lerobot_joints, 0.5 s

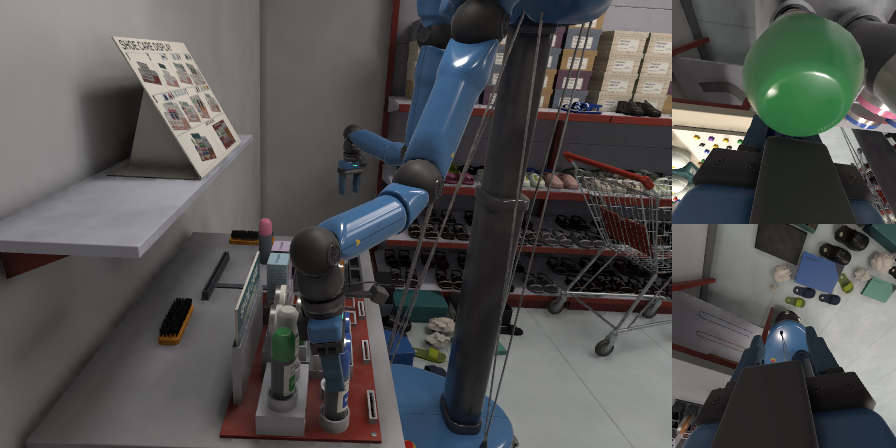R joints 52 -2 101 1 -99 0, 295 -484 927, 1 0 -100, -79 -62 -1, 59. L joints 52 27 61 -10 -95 -56, 351 626 929, -20 2 -98, -7 -100 0, 40. Torso joints 836. Base. Camera 381 1239 1421, -2 -94 -35, -100 0 5
{"right_j1.pos": 51.7, "right_j2.pos": -2.2, "right_j3.pos": 101.3, "right_j4.pos": 0.6, "right_j5.pos": -99.0, "right_j6.pos": 0.3, "right_grip.pos": 63, "left_j1.pos": 52.3, "left_j2.pos": 27.1, "left_j3.pos": 61.2, "left_j4.pos": -9.6, "left_j5.pos": -94.6, "left_j6.pos": -56.4, "left_grip.pos": 43, "t1.pos": 835.8, "forward.pos": 0.0, "left.pos": 0.0, "turn_left.pos": 0.0}

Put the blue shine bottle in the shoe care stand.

{"right_j1.pos": 51.7, "right_j2.pos": -2.2, "right_j3.pos": 101.4, "right_j4.pos": 0.6, "right_j5.pos": -99.0, "right_j6.pos": 0.4, "right_grip.pos": 63, "left_j1.pos": 52.4, "left_j2.pos": 27.5, "left_j3.pos": 58.7, "left_j4.pos": -9.5, "left_j5.pos": -92.4, "left_j6.pos": -56.0, "left_grip.pos": 34, "t1.pos": 835.8, "forward.pos": 0.0, "left.pos": 0.1, "turn_left.pos": 0.0}
